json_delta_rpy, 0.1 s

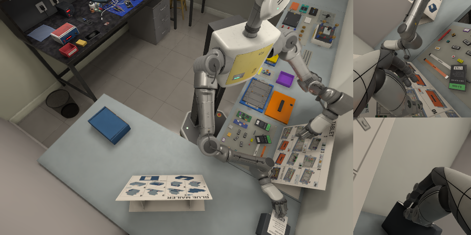R 810 -135 80, 81 -13 -57, 57 -9 82, 1, tips 17 40 134, 26 57 135, 7 58 135, -11 43 71. L 520 181 203, -2 1 -100, -37 93 1, 38, tips 14 -24 134, 26 -77 136, 7 -77 135, -11 -43 72. Base. Camera 594 -622 1092, -44 20 -87, 41 91 0

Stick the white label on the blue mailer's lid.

{"right": {"grip": 0.00, "thumb": {"thumb_x": 0.6, "thumb_y": 6.7, "thumb_z": -3.8}, "index": {"index_x": -0.9, "index_y": -3.5, "index_z": -1.9}, "middle": {"middle_x": 0.0, "middle_y": -3.6, "middle_z": -2.4}}, "left": {"position": {"x": -0.3, "y": 0.0, "z": 0.2}, "grip": 0.37}}
